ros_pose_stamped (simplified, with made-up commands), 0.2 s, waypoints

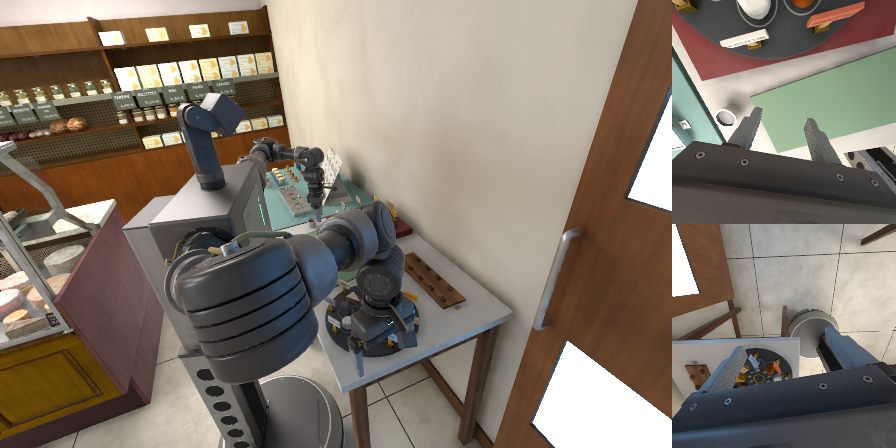R 410 -360 1141, 0 0 -100, -88 -47 0, 110. L 288 538 981, 0 0 -100, -15 -99 0, 60. Base. Camera 338 -749 1667, 2 87 -50, 99 -7 -9
right_pose: {position: {x: 0.4104, y: -0.3600, z: 1.1412}, orientation: {x: -0.858, y: 0.513, z: -0.001, w: 0.001}}
right_gripper: {position: 0.1100}
left_pose: {position: {x: 0.2876, y: 0.5381, z: 0.9810}, orientation: {x: 0.997, y: -0.073, z: 0.000, w: 0.002}}
left_gripper: {position: 0.0596}
base: {forward: 0.0000, left: 0.0000, turn_left: 0.000}

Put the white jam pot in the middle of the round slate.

right_pose: {position: {x: 0.4099, y: -0.3597, z: 1.1415}, orientation: {x: -0.859, y: 0.512, z: 0.000, w: 0.002}}
left_pose: {position: {x: 0.2811, y: 0.5543, z: 0.9776}, orientation: {x: 0.998, y: -0.062, z: 0.000, w: -0.001}}
